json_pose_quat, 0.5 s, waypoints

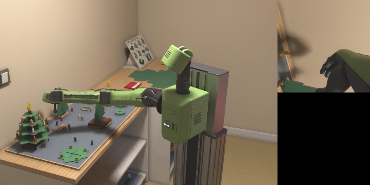R 303 -830 159, -66 -50 -56, 53 -84 13, 36, tips 15 22 125, 23 72 125, 7 72 125, -10 40 66. Base. Camera 1109 849 949, -62 -68 -38, -73 68 -1
{"arm": {"position": [0.303, -0.830, 0.159], "rotation": [0.183, 0.856, 0.217, -0.432], "gripper": 0.036, "thumb": [0.015, 0.022, 0.125], "index": [0.023, 0.072, 0.125], "middle": [0.007, 0.072, 0.125], "ring": [-0.010, 0.040, 0.066]}, "base": [0.000, 0.000, 0.000]}

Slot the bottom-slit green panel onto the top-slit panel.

{"arm": {"position": [0.298, -0.831, 0.109], "rotation": [0.167, 0.862, 0.222, -0.425]}}
